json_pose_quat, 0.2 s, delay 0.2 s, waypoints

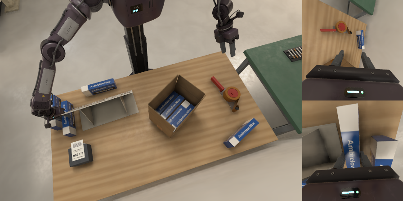R 315 -691 84, 2 15 -99, -13 -98 -15, 46. L 510 305 442, 54 19 -82, 84 -5 54, 56. Base. Camera 830 -253 1069, -36 14 -92, 41 91 -3
{"right": {"position": [0.315, -0.691, 0.084], "rotation": [0.077, -0.995, 0.065, -0.004], "gripper": 0.046}, "left": {"position": [0.510, 0.305, 0.442], "rotation": [0.129, 0.672, 0.677, 0.269], "gripper": 0.056}, "base": [0.000, 0.000, 0.000]}

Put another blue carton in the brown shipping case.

{"right": {"position": [0.316, -0.692, 0.092], "rotation": [0.079, -0.995, 0.063, -0.003], "gripper": 0.030}, "left": {"position": [0.510, 0.304, 0.443]}}
